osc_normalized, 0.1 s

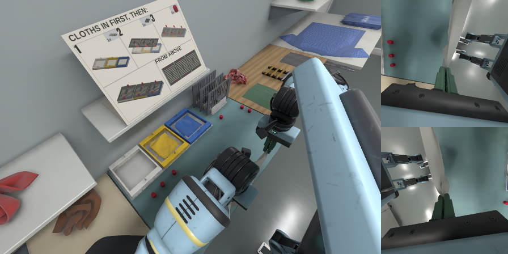R 346 -140 287, -1 10 -99, 100 1 -1, 2. L 345 80 286, 0 -9 -100, -100 -1 0, 2. Base. Camera 281 257 821, 50 -42 -76, -72 -69 -9

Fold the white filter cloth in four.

[-0.023, -0.026, 0.000, 0.000, 0.000, 0.000, 0.99, -0.027, -0.022, 0.000, 0.000, 0.000, 0.000, 0.99, 0.000, 0.000, 0.000]
